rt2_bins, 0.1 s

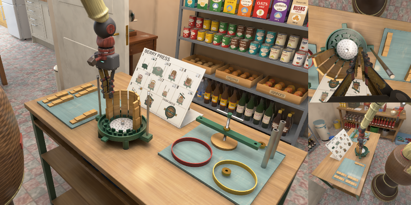R 544 169 187, 2 0 -100, -57 82 -1, 7. Base. Camera 314 -773 678, 37 79 -48, 91 -40 4

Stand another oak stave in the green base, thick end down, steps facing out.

0 128 128 128 128 128 128 218 128 128 128
